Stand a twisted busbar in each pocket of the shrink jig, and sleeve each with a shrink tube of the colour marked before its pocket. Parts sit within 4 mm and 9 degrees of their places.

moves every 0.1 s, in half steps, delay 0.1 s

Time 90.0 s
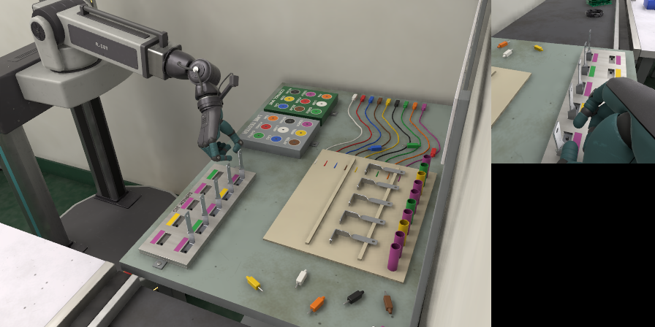C535 R481658488556581480451512414004t517531604i518565605m506536587r491532579l482532570e443611536

R523460510504492521500
R527480513507490528500
R531492516507488530500
R533498515507488533500
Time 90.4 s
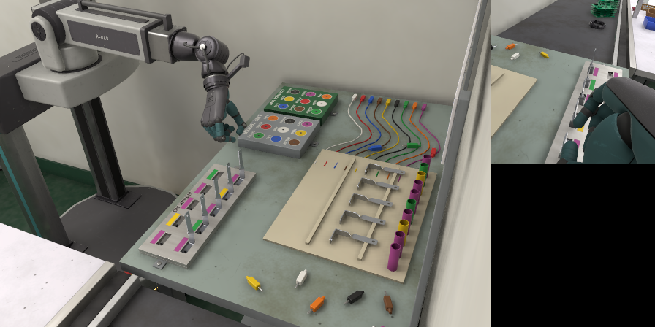C535 R486651491539591487456506410004t517531604i518565605m506536587r491532579l482532570e453604536

R535500517507488533500
R535498517507488533500
R532498517507488533500
R532498517507488533500
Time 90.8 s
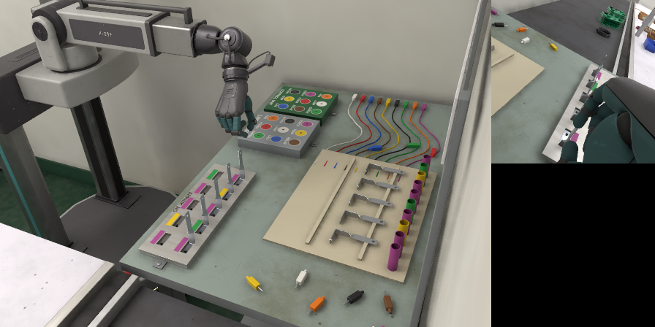C535 R492651495519598494462501407004t517531604i518565605m506536587r491532579l482532570e469601536

R533498515509488532500
R535500517509488532500
R532500517507488533500
R532500517509488534500
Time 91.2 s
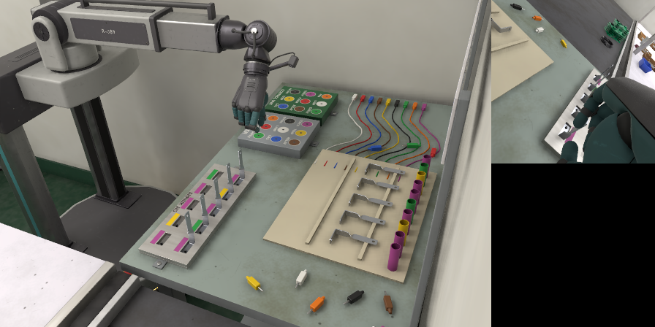C535 R498651499494600500471498404004t517531604i518565605m506536587r491532579l482532570e484600536

R532502517509488534500
R534502518507488533500
R534500518509488532500
R532500517509488532500
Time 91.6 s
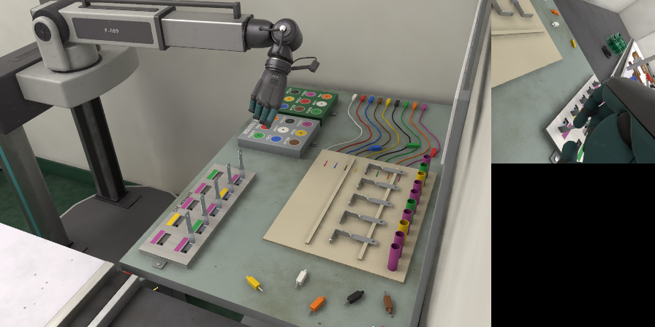C535 R504651504468595504481497402004t517531604i518565605m506536587r491532579l482532570e500602538

R531502516507488530500
R526502512505490526500
R520500510504492521500
R512500507503494512500
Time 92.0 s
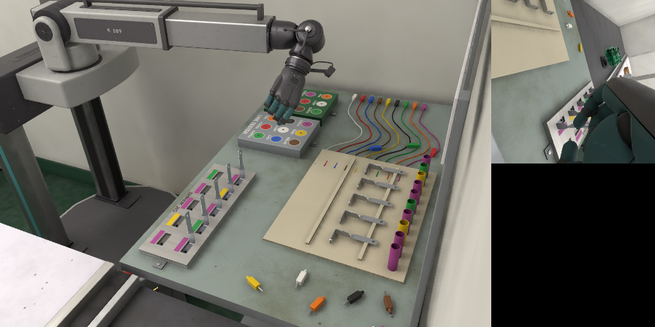C535 R509650507448586504489499401004t517531604i518565605m506536587r491532579l482532570e512605540

R508502503502498507500
R503500500502500504500
hold
hold
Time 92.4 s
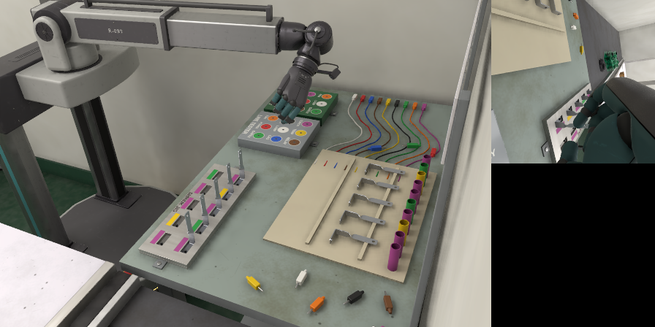C535 R511650508444583505491500400004t517531604i518565605m506536587r491532579l482532570e514605540

hold
B503500500
B511501500
B523503500
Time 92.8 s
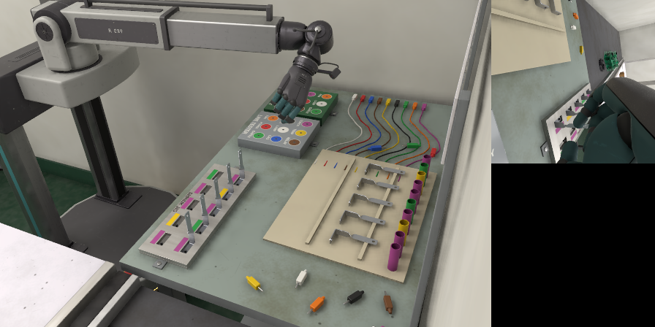C535 R512650508444583505491500400004t517531604i518565605m506536587r491532579l482532570e516605540

B535505500
B545506500
B552507500
B556508500
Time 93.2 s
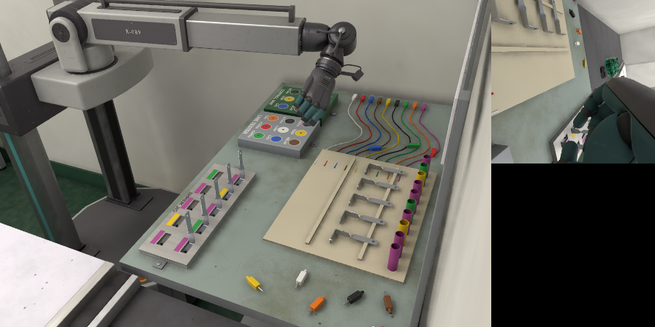C535 R533650500444583505491500400004t517531604i518565605m506536587r491532579l482532570e534606533

B558508500
B558507500
B555507500
B549507500
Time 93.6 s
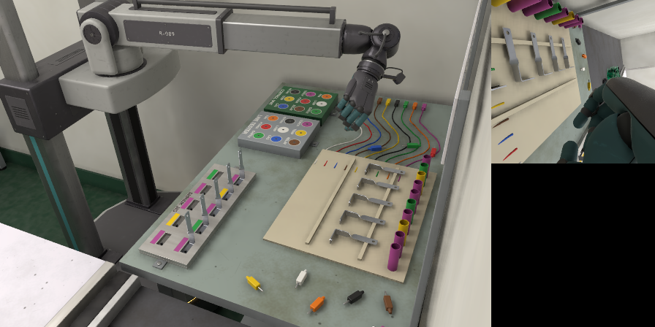C535 R557651492444583505491500400004t517531604i518565605m506536587r491532579l482532570e557605525

B541506500
R497498500 B531504500
B519502500
hold
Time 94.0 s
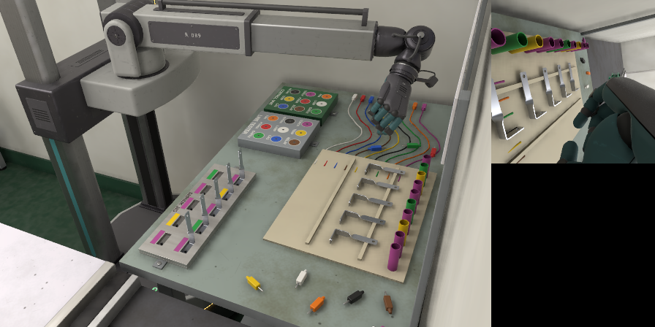C535 R568651488444582505491500400004t517531604i518565605m506536587r491532579l482532570e571605521

hold
hold
hold
R501506498
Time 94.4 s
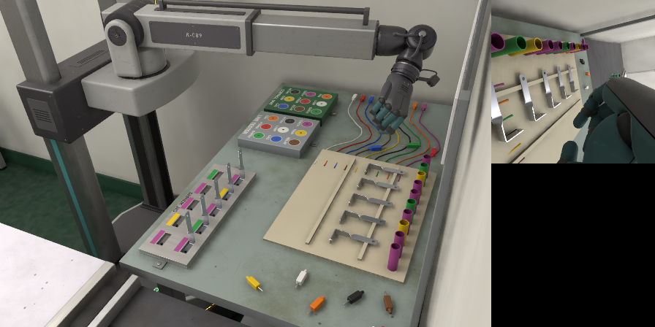C535 R568650489444583505491500400004t517531604i518565605m506536587r491532579l482532570e571605520

R501526498501500506500
R500550500501498508500
R501572498502496511500
R501586498502496514500
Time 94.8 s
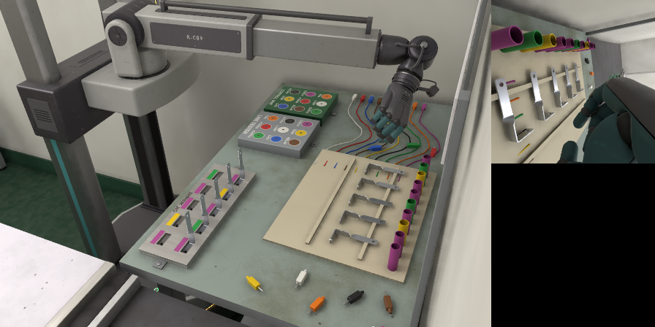C535 R567660489439579504493500400004t517531604i518565605m506536587r491532579l482532570e573616521

R501588498502496514500
R500578500500498513500
R500556500500498507500
R500534500
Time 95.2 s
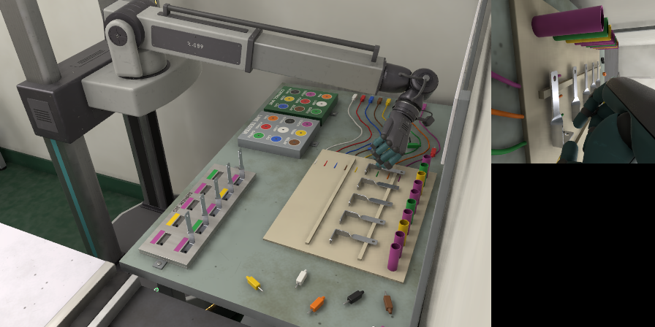C535 R567678489432573503495500400004t517531604i518565605m506536587r491532579l482532570e576632521

R500514500
R501504498
R501500498502500501500
R498500499
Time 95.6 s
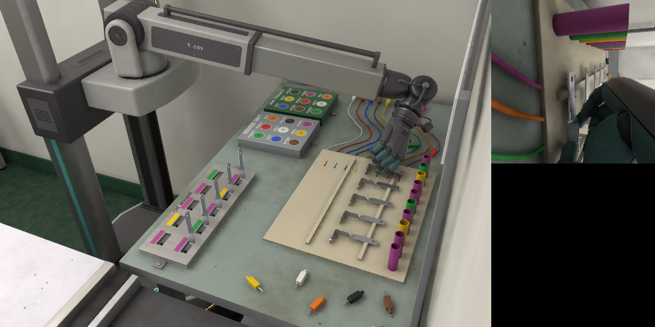C535 R568679489432573503495500400004t517531604i518565605m506536587r491532579l482532570e577634521

hold
hold
Rt500502500i500498500
Rt500505500i500495499
hold
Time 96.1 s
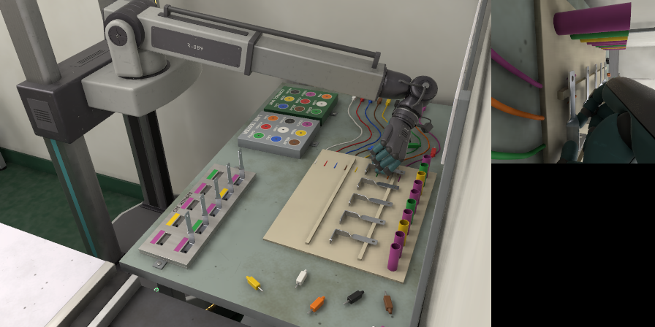C535 R567679489432573504495500400002t517533604i518563605m506536587r491532579l482532570e577634521

Ri501495499
Rt500502500i501495499
Ri501496499
Rt500502500i500496499
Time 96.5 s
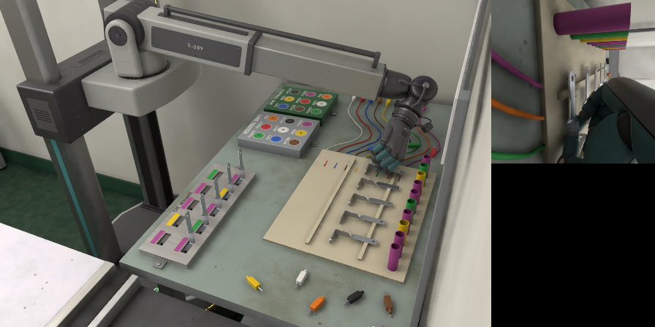C535 R567679489432573504495500400000t517536604i519557603m506536587r491532579l482532570e577634521

Rt500503500i500496499
hold
Rt501503498i501497498m500500499r500499498l500500499
Rt501506495i501494496m500498496r500499496l501499497
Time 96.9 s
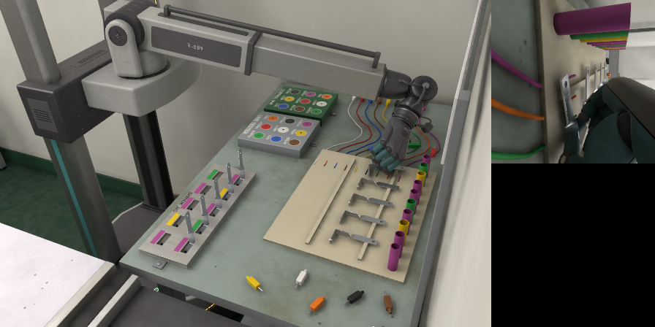C535 R567679489432573504495500400000t518539604i520553602m506536586r491531578l482532569e577634521

Rt501509493i502492494l502499496
Rt501508495m500498496r500499496l502499496
Rt501510495i502492495m500498496r500499496l502499496
Rm500498496r500499496l501499496
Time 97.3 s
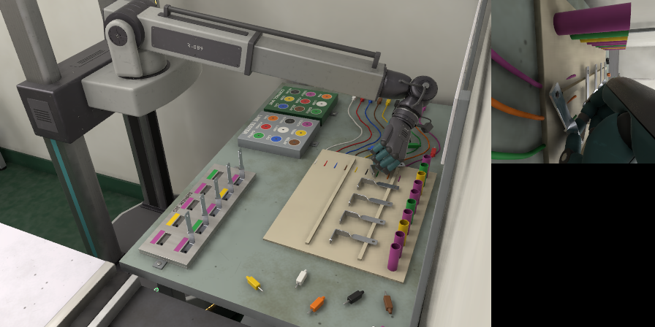C535 R567679489431573504495500400000t517540603i520552601m507533581r492530574l484530564e577634521

Rm500499496r500499496l501499496
Rt502510494m500499496r500499496
Rm500499496r500499496l500500498
R500492497m500499496r500499496
R498480499498502496500
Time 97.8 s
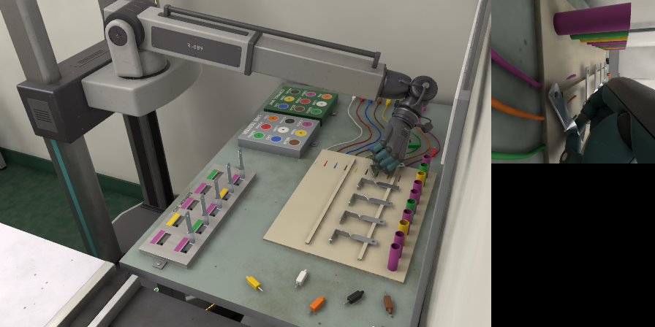C535 R567679489431573504495500400000t518540603i520552602m507532576r492529570l484530560e577634521

R490460503496504489500m500500497r500500496l500501499
R482442507496504482500
R470432500494506475500
R458434488492508471500m500501498r500500496l500501499
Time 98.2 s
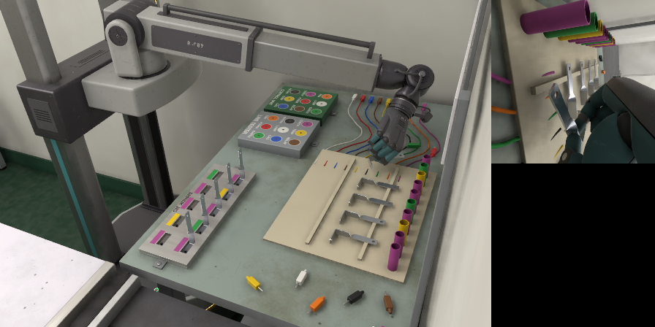C535 R565669490439579503492498400000t518540603i520552602m507532573r492529567l483530558e569621522

R446446469490508470500
R435458450490508470500
R426470439490508470500
R422476431492508471500
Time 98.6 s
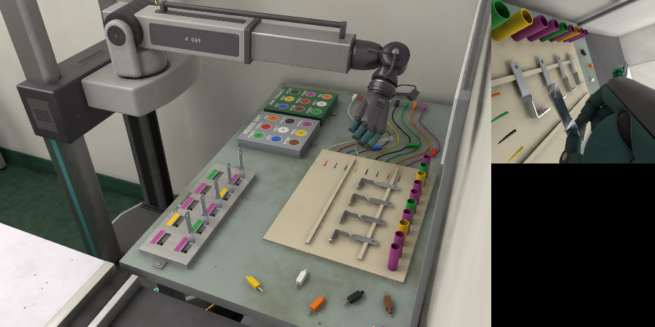C535 R553658482460592500485494401000t518540603i520552602m507533571r492528564l483531556e548610516

R421478429492508471500
R421478429490508470500
R421478429490508470500
R421478429491508473500
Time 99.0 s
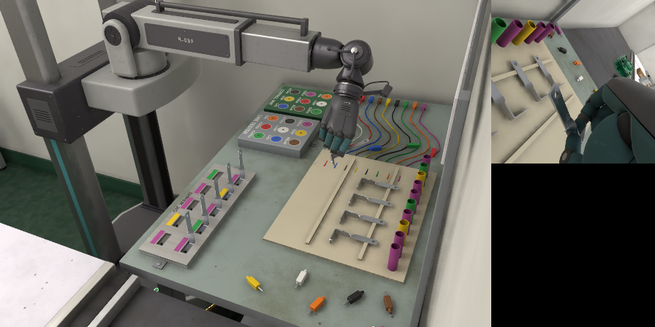C535 R537654466482598497477492403000t518540603i520552602m507533571r492528564l483531556e524604506

R421480429491508473500
R421486429490508470500
R422492428490510470500
R420496427490510470500
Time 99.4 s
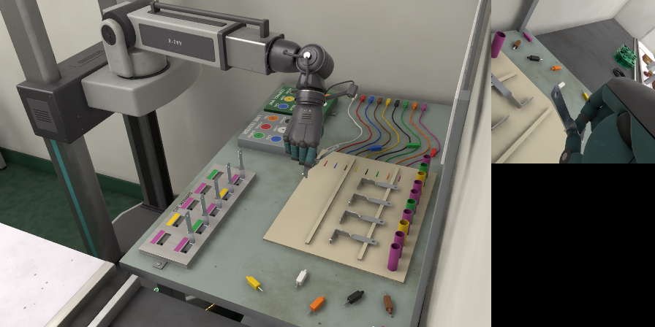C535 R518650449507599490468493406000t518540603i520552602m507533571r492528564l483531556e501602496

R419498428489508472500
R421500429489508469500
R421502429489508469500
R421504429490510470500
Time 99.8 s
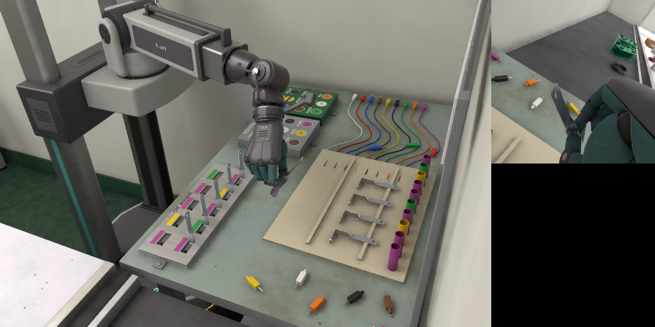C535 R501649433529594482460495408000t518540603i520552602m507533571r492528564l483531556e478604487

R423504429492510471500
R428504433491508473500
R438504443491506476500
R451504455492506481500
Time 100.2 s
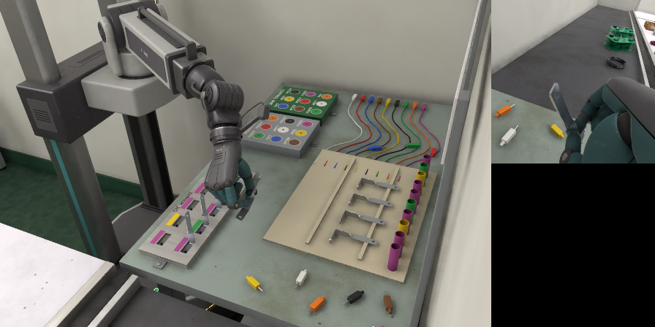C535 R486649418547585474454498411000t518540603i520552602m507533571r492528564l483531556e461607479

R467502470496504489500
R483500482498502493500
R494500491
hold
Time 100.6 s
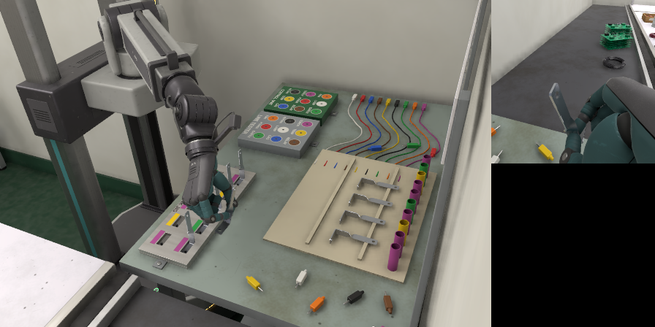C535 R481649414552581472453499412000t518540603i520552602m507533571r492528564l483531556e455609476

hold
R500502500500502500500
hold
R503500500
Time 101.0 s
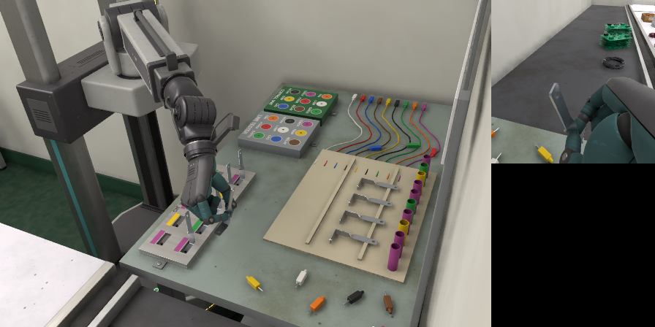C535 R481650413551581471452499412000t518540603i520552602m507533571r492528564l483531556e455609476

B499500500
B492501500
B479502500
B465503500
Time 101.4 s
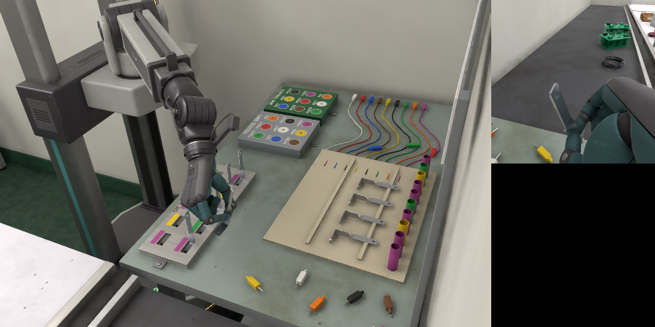C535 R480650414551581471452499412000t518540603i520552602m507533571r492528564l483531556e452609478

B454504500
B446504500
B443504500
B444505500
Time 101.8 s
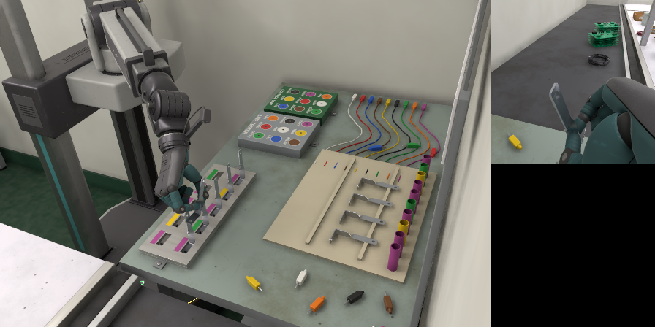C535 R461650426551581471452499412000t518540603i520552602m507533571r492528564l483531556e433609490

B449505500
B457504500
B469502500
B484501500
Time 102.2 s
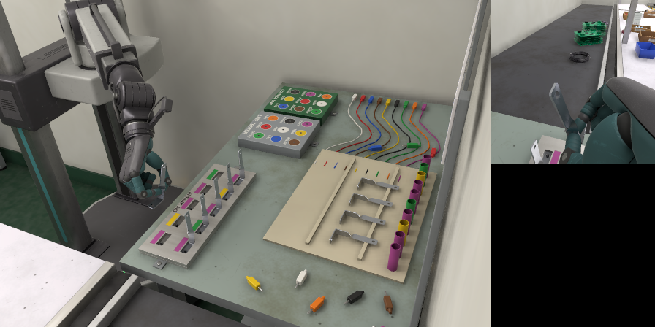C535 R443649437552581471452499412000t518540603i520552602m507533571r492528564l483531556e417609500

hold
hold
hold
hold
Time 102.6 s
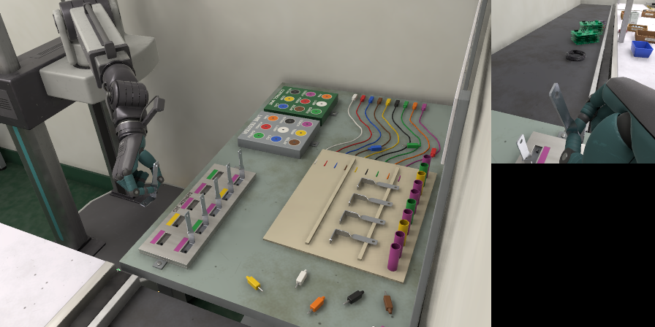C535 R442650438551581471452499412000t518540603i520552602m507533571r492528564l483531556e416609500

R503522500
R509550494499498502500
R512570494
R512576494499500502500
